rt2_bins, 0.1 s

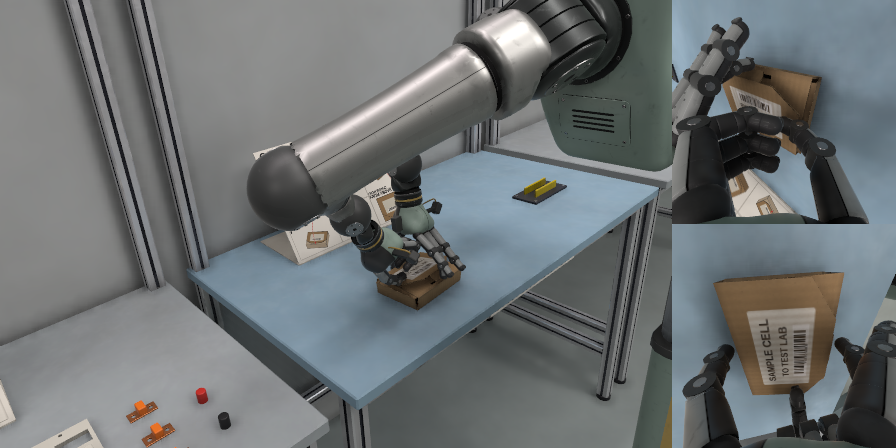R 421 94 45, -19 6 -98, -98 -9 19, 119, tips 0 -69 145, 23 99 132, 0 67 146, -23 102 130. L 404 164 63, 5 -57 -82, -7 81 -58, 0, tips 0 -1 145, 23 -11 108, 0 -12 109, -23 -11 109. Base. Camera -286 848 649, 72 -55 -42, -64 -77 -9

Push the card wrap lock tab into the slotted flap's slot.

0 128 128 128 128 128 128 15 128 128 128 128 128 128 128 128 128 128 128 128 128 128 128 128 128 128 254 128 128 128 128 128 128 128 128 128 128 128 128 128 128 128
